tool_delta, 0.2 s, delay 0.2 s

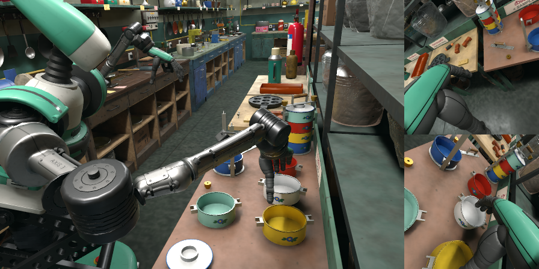R 153 402 622, 10 99 -3, 26 0 97, 96, tips 15 -25 116, 21 118 117, 4 118 118, -13 119 114, -28 115 94. L -157 232 1155, 0 100 0, -99 0 -13, 96, tips 15 12 123, 23 -106 124, 6 -106 125, -10 -40 66, -22 -39 60. Base. Camera 507, -2 38 92, 100 6 0

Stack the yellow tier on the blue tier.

R476453544497499473500t500500499i500500500m500500501l500500500 L500500500t500500500i500500500m500500500r500500500l500500500 B500500500
